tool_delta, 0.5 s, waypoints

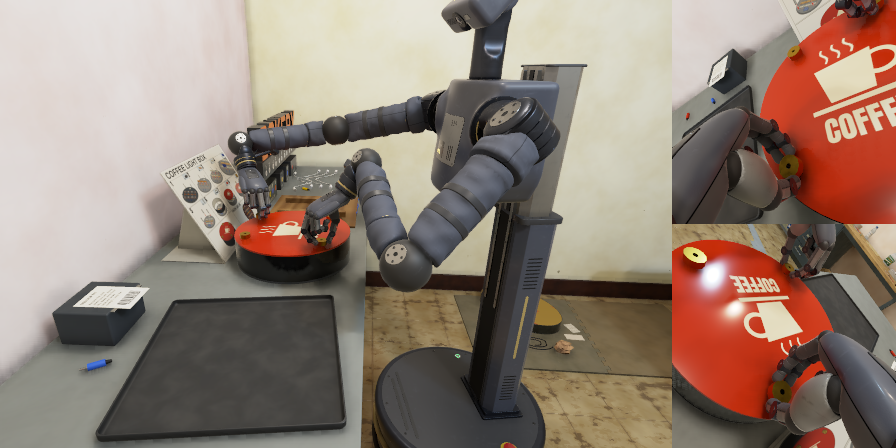R -223 401 1088, 1 100 -3, 49 -3 -87, 19, tips 16 29 124, 23 61 124, 6 64 124, -10 40 63, -21 40 56. L -36 400 898, -2 100 0, 98 2 18, 20, tips 14 -29 124, 24 -64 125, 6 -63 124, -10 -40 64, -21 -39 58. Base. Camera 504, 0 37 93, 100 0 0

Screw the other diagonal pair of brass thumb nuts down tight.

R498500500502498601485t500512497i500497499m500494498r500501495l500501496 L501499499500501600485t502482495i499506498m500504498r500500496l500500497 B500500500
